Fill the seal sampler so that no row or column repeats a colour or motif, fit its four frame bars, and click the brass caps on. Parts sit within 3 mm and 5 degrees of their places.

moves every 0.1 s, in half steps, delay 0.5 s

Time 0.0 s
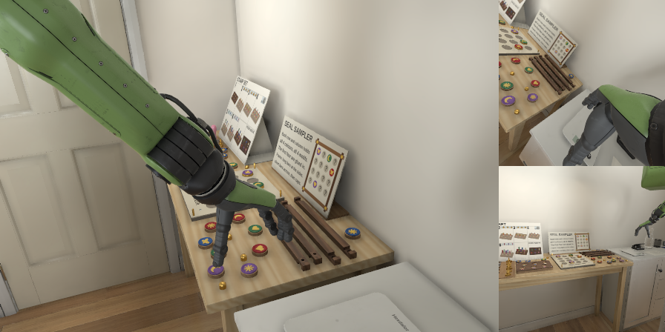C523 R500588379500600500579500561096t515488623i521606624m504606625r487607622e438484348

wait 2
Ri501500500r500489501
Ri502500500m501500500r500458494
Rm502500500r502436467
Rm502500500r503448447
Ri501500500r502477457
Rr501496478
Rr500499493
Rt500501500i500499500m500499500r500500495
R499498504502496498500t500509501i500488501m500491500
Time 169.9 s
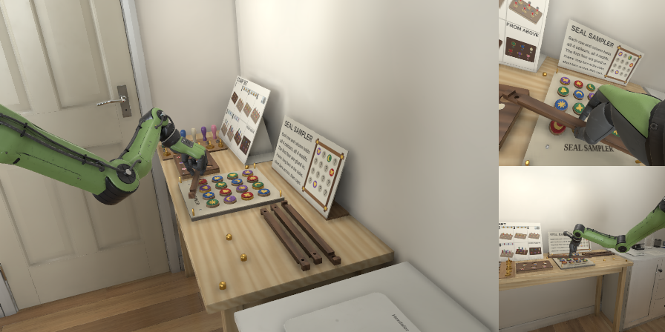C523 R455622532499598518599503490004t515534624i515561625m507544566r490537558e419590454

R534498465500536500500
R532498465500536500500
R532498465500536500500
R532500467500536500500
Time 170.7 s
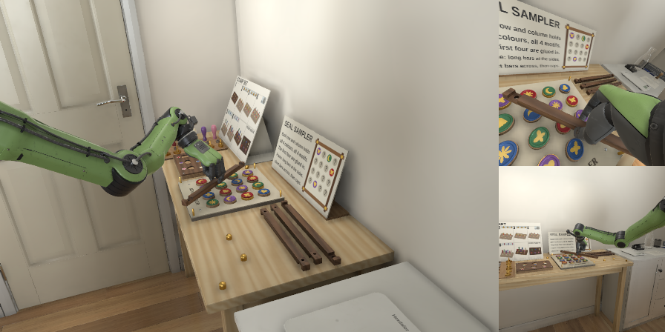C523 R472622517509598515579502439004t515534624i515561625m507544566r490537558e425584455

R532500467500534500500
R530498467500530500500
R525498472500522500500
R513506485
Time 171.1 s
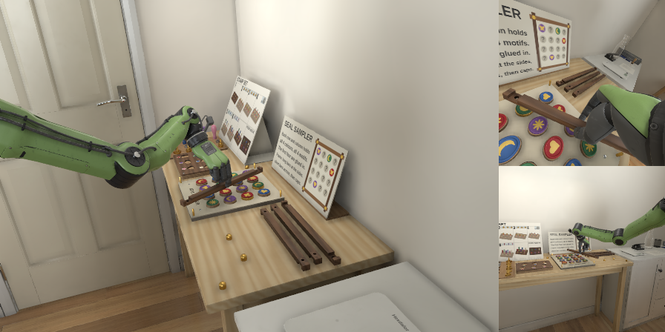C523 R479622510513598512559502419004t515534624i515561625m507544566r490537558e426580458

R503514495
R498514498500498498500
R498510500
R500506500500498500500
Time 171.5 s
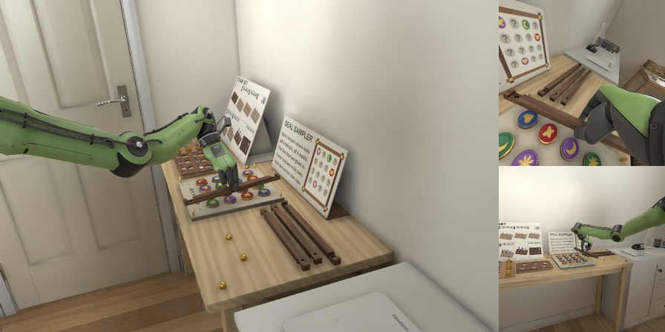C523 R486622503515599508538502408004t515534624i515561625m507544566r490537558e428574461

R500502500
hold
hold
R505496493500506500500
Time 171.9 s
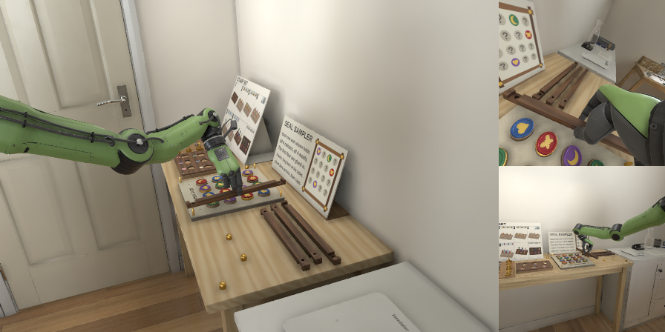C523 R487624501516598508536502407004t515534624i515561625m507544566r490537558e428575461

R511492483500512500500
R517490474498516498500
R520488467498520498500
R520488469498518498500
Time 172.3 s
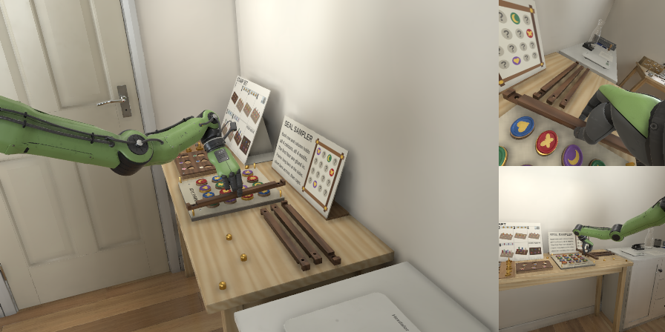C523 R487625501515598508537502407004t515534624i515561625m507544566r490537558e428575461

R515488474498514500500
R507494486
hold
hold
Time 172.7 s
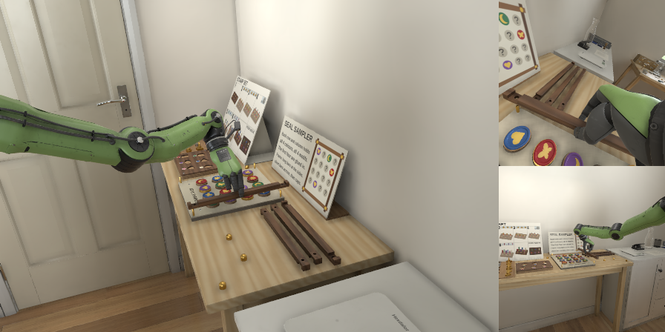C523 R490624497517598506528501404004t515534624i515561625m507544566r490537558e430572461

R500498500
B500500501
B500500507
B500500519
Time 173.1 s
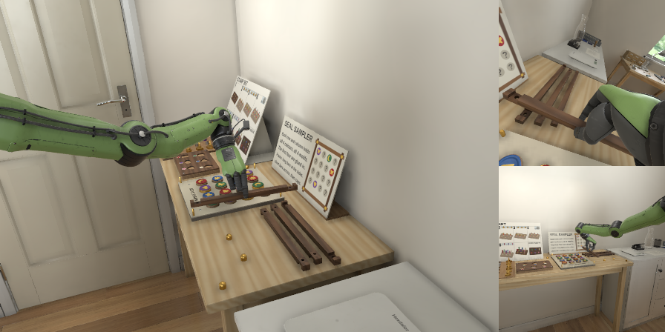C523 R493622493517599503520500402004t515534624i515561625m506544566r490537558e431570461

B500500533
R496500503 B500500545
B500500556
R496498503 B500500564
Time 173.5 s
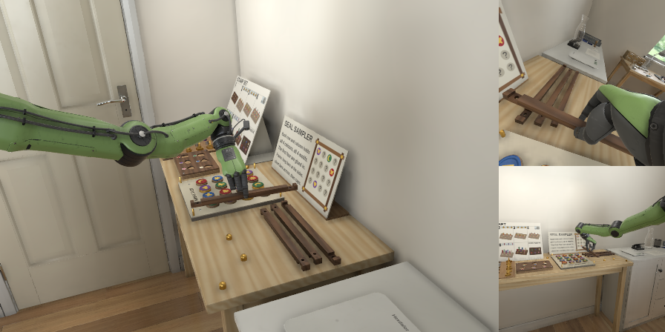C523 R493622493517599503520500402004t515534624i515561625m507544566r490537558e430570462

B500500570
B500500573
B500500574
B499500573
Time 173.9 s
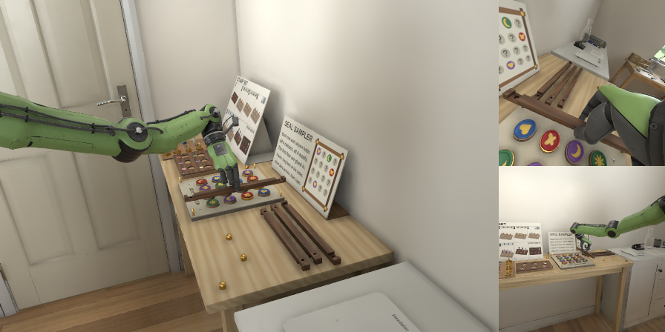C523 R482622511516599505531500405004t515534624i515561625m506544566r490537558e421570475

B499500568
B500500561
B500500553
B500500542
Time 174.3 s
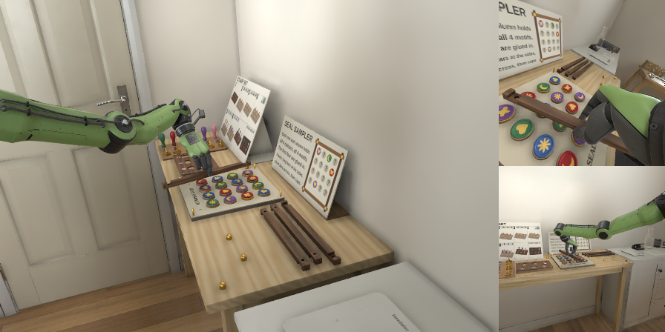C523 R454622543515599509550500414004t515534624i515561625m507544566r490537558e403570495

B500500530
R504500499 B500500516
R506500499 B503500505
B513500499
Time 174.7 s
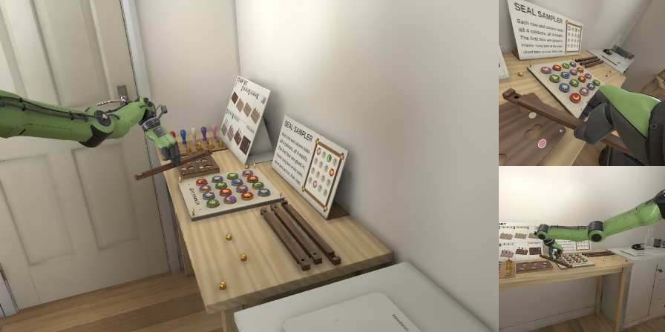C523 R423622565513599511567500426004t515534624i515561625m507544566r490537558e383570508

B523500498
B525500498
B516500498
B505500493
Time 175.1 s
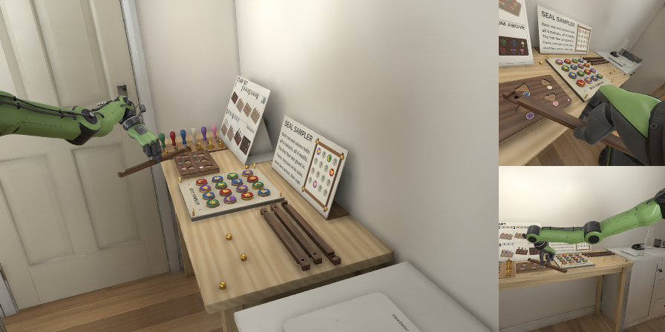C523 R410622573512599512572500431004t515534624i515561625m507544566r490537558e376570511

R506494491 B500500484
B499500472
R500500502 B499500459
B500500448
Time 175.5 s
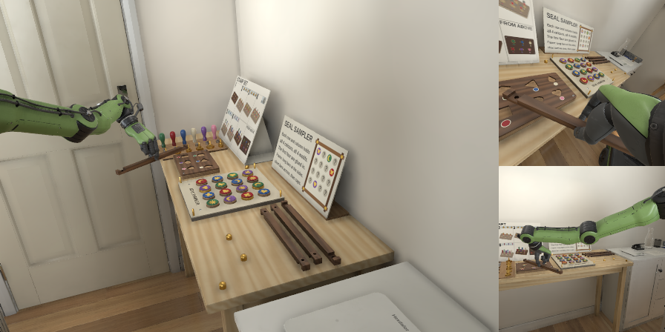C523 R404622581512599512572500431004t515534624i515561625m507544566r490537558e371570519

B501500439
R504498497 B500500431
B500500427
B500500426
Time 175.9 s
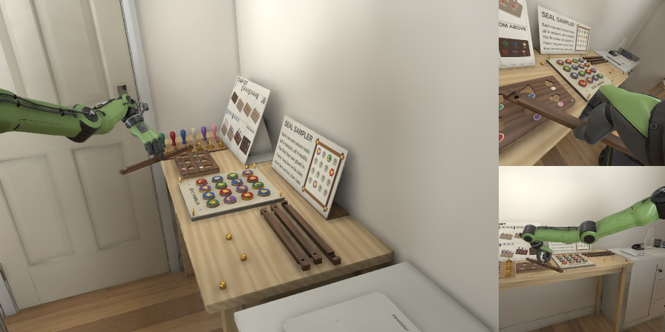C523 R416622574513599512568500426004t515534624i515561625m507544566r490537558e381570514

B500500427
B500500431
B500500438
B500500448
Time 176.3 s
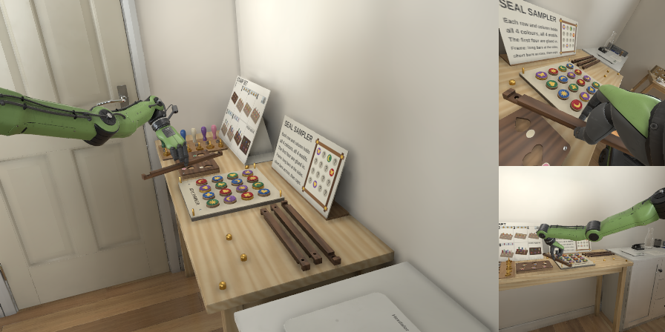C523 R447622552515599509552500415004t515534624i515561625m507544566r490537558e401570499

B500500459
B500500471
R496498503 B500500484
R495498503
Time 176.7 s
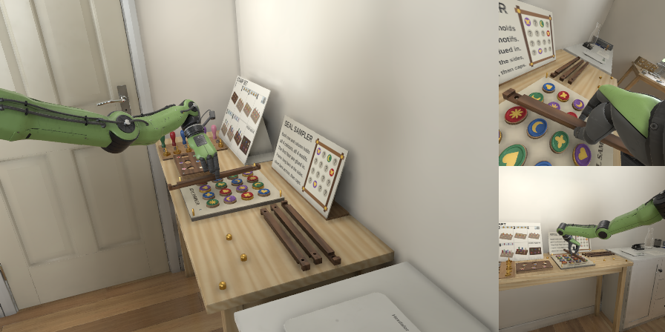C523 R475622521516599505533500405004t515534624i515561625m507544566r490537558e418570480

hold
R498500500
hold
hold
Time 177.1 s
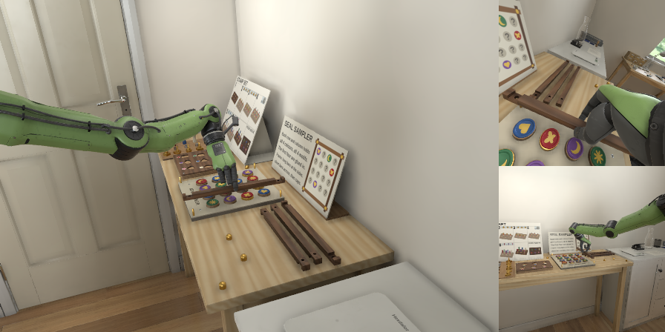C523 R487622503517599504522500402004t515534624i515561625m507544566r490537558e425570470

hold
R503502495500502500500
R506506491500504500500
R505510493
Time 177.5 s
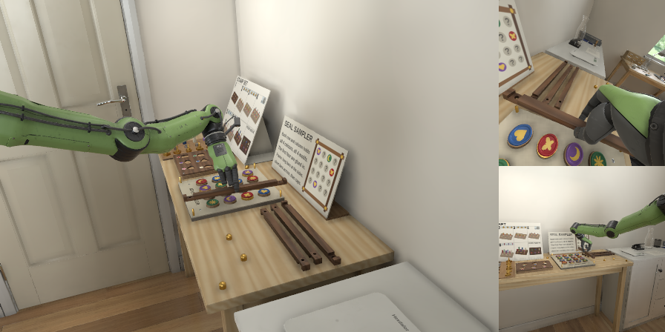C523 R486622503517599504521500402004t515534624i515561625m507544566r490537558e424570470

R502510498
R500508500500498500500
R498506500
R498504500
